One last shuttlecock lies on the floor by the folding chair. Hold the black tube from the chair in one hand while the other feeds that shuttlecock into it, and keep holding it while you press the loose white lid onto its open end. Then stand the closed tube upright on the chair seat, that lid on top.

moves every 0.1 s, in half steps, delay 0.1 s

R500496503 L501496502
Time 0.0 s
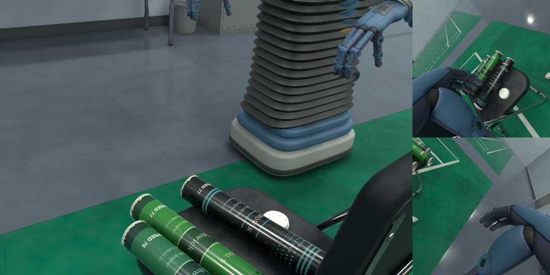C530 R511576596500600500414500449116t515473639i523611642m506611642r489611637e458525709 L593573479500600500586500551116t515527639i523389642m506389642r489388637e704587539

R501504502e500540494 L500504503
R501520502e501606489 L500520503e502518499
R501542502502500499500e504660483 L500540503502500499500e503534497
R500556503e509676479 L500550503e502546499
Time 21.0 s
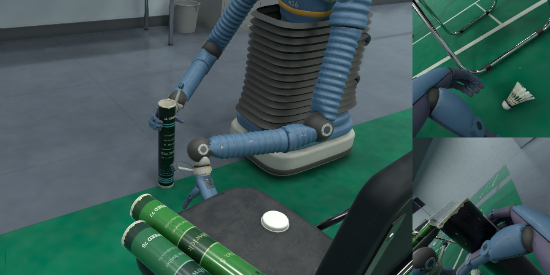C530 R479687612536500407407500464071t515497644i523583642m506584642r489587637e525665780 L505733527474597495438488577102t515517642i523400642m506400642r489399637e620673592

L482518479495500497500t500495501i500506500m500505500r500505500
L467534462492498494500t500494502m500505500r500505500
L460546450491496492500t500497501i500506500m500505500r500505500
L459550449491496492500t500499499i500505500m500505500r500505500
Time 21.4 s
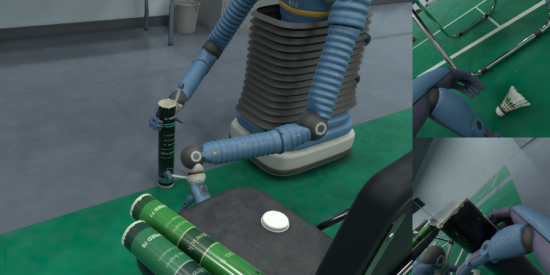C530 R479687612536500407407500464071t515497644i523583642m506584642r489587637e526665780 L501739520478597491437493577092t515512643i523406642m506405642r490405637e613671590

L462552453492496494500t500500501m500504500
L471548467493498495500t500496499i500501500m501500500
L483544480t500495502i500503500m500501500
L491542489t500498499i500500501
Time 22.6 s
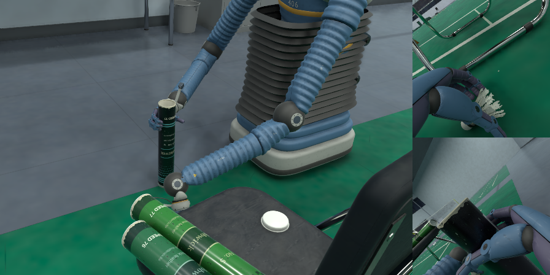C530 R479687612536500407407500464073t514495642i523583642m506584642r489587638e525665780 L492759510483597485435501576081t515507641i523411642m506410642r490409637e589661586

Li502506500m501503501
Lt501493501i501505500m501503501r500494500
Lt501493501i500504500m500503501r500495500
Lt501493501i500504500m500504500r500496500
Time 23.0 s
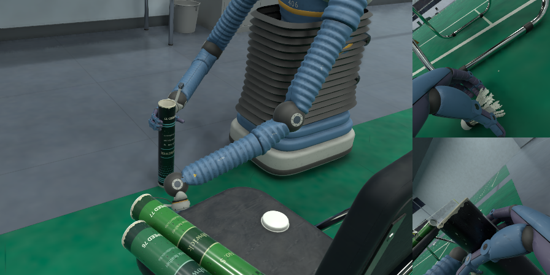C530 R479687612536500407407500464073t514495642i523583642m506584642r489587638e525665780 L492759510483597485435501576068t516499643i524417642m507414643r489402637e589661586

Lt501493501i500504500m500504500r500496500
Lt501493501i500505500m500504500
Rt501512503 Lt501493501m500504501
Lm500504500
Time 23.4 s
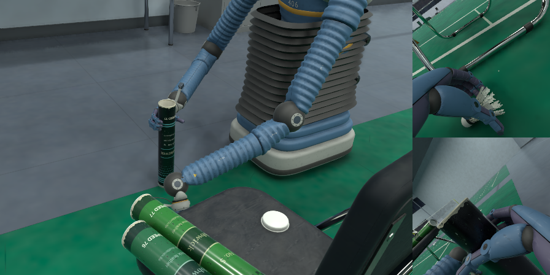C530 R479687612536500407407500464073t514495642i523583642m506584642r489587638e525665780 L492759510483597485435501576059t517493644i525417643m507419643r489398637e589661586

Lm500504500
Lt500496500m500504499
Lm500504500
hold
hold
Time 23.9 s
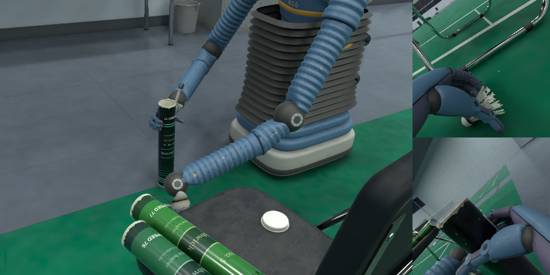C530 R479687612536500407407500464072t515496643i523583642m506584642r489587638e525665780 L492759510483597485435501576056t517491644i525417643m507423643r489397637e589661586

Lt500496500
L500496500
R501486502 L500480500
R501474502 L501458502e518506493
R501454502 L499428508500502503500e542514493
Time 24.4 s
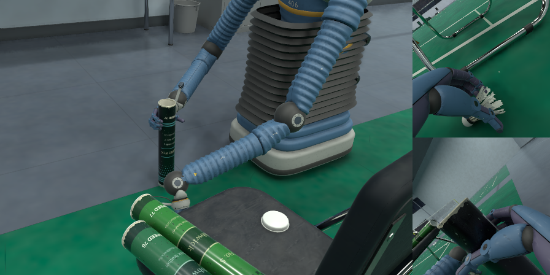C530 R479686612536500407407500464072t515496643i523583642m506584642r489586638e525665781 L492757510483597485435501576055t517490644i525417643m507423644r489397637e590662586

R503440503 L500408521499506508500e558524500
R501432504498500501500 L498400541500512516500e576532511
R501428504 L498400557501518523500e584534518
R502428506 L497404571501522526500e588534522
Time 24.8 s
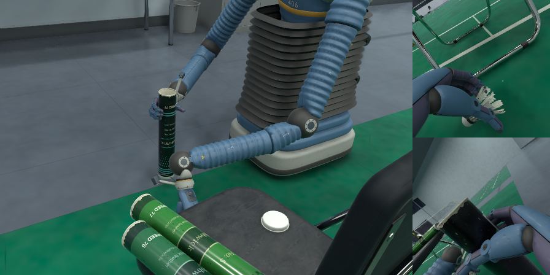C530 R479674613536500407407500464072t515496643i523583642m506584642r489586638e524664784 L491737516474595485440496580055t517490644i525417643m507423644r489397637e603667586

R502426506 L497404576499524530500e585528522
R504428505 L495408580500524531500e581524520
R501426504 L495406580500524531500e572518517
R501428504 L497408579500524531500e567514516
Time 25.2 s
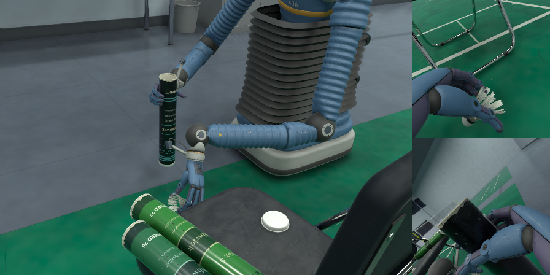C530 R479658614536500407407500464072t515496643i523583642m506584642r489586638e521661787 L489717532453588491456485589055t517490644i525417643m507423644r489397637e621673591

R501428504t499511502m500496500 L494406579500524531500e560510515
R503436503 L494408579500526531500e554508511
R503446503 L494408576500526531500e550506510
R503460503 L494408576500524531500e546504508
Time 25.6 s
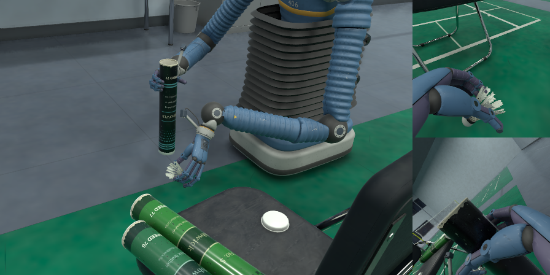C530 R479645615536500407407500464073t514496643i523583642m506584643r489587638e517658789 L487697550434575501477479595055t517490644i525417643m507423644r489397637e634675594

R501474502498500501500 L494404573500524531500e541502505
L498402568500524531500e536500498
L499400564501522528500e530498492
L503394558499520527500e524496488
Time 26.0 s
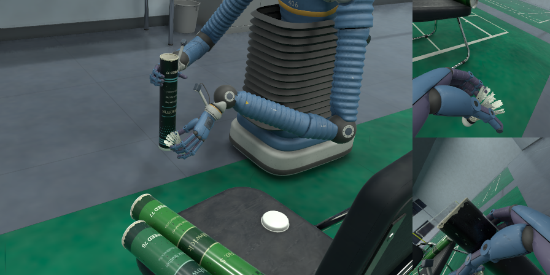C530 R480641615536499407407499464073t514496643i523583642m506584643r489587638e515657789 L485676566420559513499476597055t517490644i525417643m507423644r489397637e643676595

L504392554501520526500e520494486
L506392553501520526500e516492481
L506390550501520526500e510492478
L506392550501522526500e505492478
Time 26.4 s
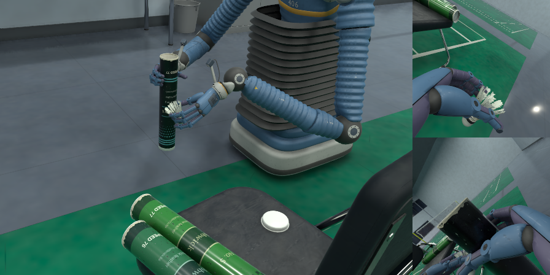C530 R479641615536499407407499464073t514496643i523583642m506584643r489587638e515657789 L485652578414544525517478596055t517490644i525417643m507423644r489397637e647675592

L505392551501522526500e499492477
L505390551499520527500e492490475
Rt501511502 L505390551499520527500e486490475
L503390550501520526500e481490474
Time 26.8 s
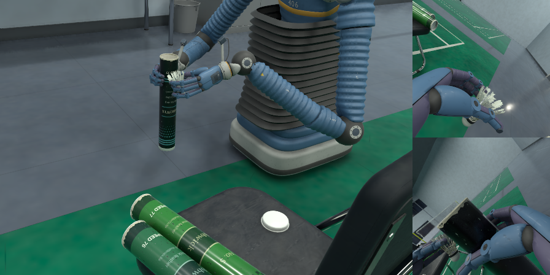C530 R479641615536499407407499464073t514496643i523583642m506584643r489587638e515657789 L486629590412527538535484592055t517490644i525417643m507423644r489397637e647673587

L500392552501520526500e474488475
L495404559500520524500e467492483
L486420567500520524500e461498497
L472444574500518524500e455506515
